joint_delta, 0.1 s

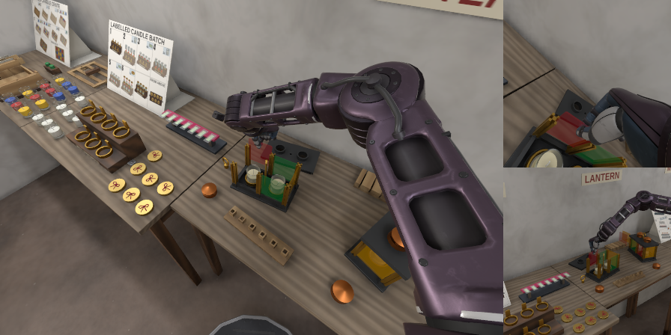R joints 101 1 -124 72 72 -71 111, 604 11 138, 2 -2 -100, 85 -52 2, 0, tips 13 32 105, 14 43 105, 6 37 54, -8 36 48, -18 35 44. Torso joints 674. Base. Head 4 50. Camera 129 4 591, 64 5 -76, 7 -100 0

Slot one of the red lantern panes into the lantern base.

R469490480486478521524500t502509497i501496499m500500500r500500500l501499501 B500500500
